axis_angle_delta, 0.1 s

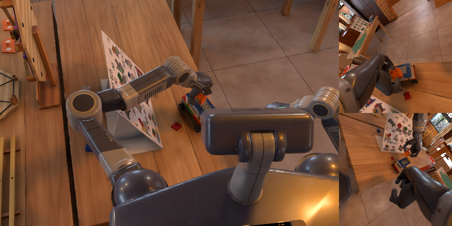R 362 -199 203, 0 0 -100, 66 75 0, 7, tips 18 31 107, 18 63 107, 7 43 74, -10 40 66, -21 39 60. L 553 -12 176, -1 0 -100, -67 75 1, 16, tips 17 -24 107, 17 -66 108, 6 -45 63, -10 -42 56, -22 -41 51. Base. Camera -291 181 1129, 64 -6 -77, -10 -99 0

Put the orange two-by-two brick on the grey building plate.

right position: 0.0 0.0 0.0; rotation: -0.90 -0.44 0.03 0.1; thumb: 0.0 0.0 0.0; index: 0.0 0.0 0.0; middle: 0.0 0.1 0.1; ring: 0.0 0.0 0.0; little: 0.0 0.0 0.0
left position: 1.2 -1.7 -1.3; rotation: 0.00 -0.05 -1.00 9.0; gripper: 0.1; thumb: 0.0 -1.2 -0.6; index: 0.3 1.5 -0.7; middle: 0.0 0.0 0.0; ring: 0.0 0.1 0.1; little: 0.0 0.0 0.0
base: 0.0 0.0 0.0
